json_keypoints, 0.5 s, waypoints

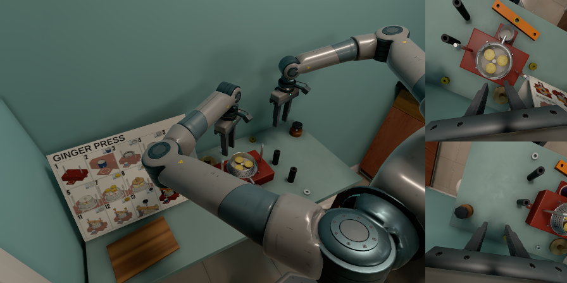R 615 -222 145, 0 0 -100, -5 100 0, 50. L 620 65 138, -1 0 -100, -41 91 0, 45. Base. Camera 52 491 841, 62 -39 -68, -56 -83 -4
{"right": {"points": [615.3, -221.8, 265.4, 616.8, -256.8, 145.5, 613.2, -187.0, 145.4]}, "left": {"points": [620.2, 65.1, 257.6, 606.3, 94.8, 137.7, 632.8, 35.9, 137.4]}, "base": [0.0, 0.0, 0.000]}

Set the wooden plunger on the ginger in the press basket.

{"right": {"points": [615.3, -221.7, 265.5, 616.8, -257.0, 145.6, 613.2, -187.1, 145.4]}, "left": {"points": [676.8, 99.6, 228.4, 649.1, 116.8, 108.4, 704.9, 84.1, 108.3]}, "base": [0.0, -0.1, 0.000]}
